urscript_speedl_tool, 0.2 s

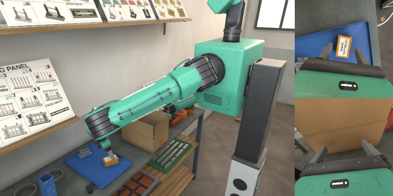R 70 754 1324, -59 22 -77, -79 0 61, 110. L -206 752 975, 27 95 14, 49 0 -87, 70. Base. Camera 1619, 0 39 92, 100 -1 0

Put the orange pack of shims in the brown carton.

speedl(in_tool([0.000, 0.000, 0.000, 0.00, 0.00, 0.00]), a=5) # right
rq_move(0) # right
speedl(in_tool([-0.028, -0.001, 0.100, 0.00, 0.00, 0.00]), a=5) # left
rq_move(92) # left
set_base([0.000, 0.000, 0.00])
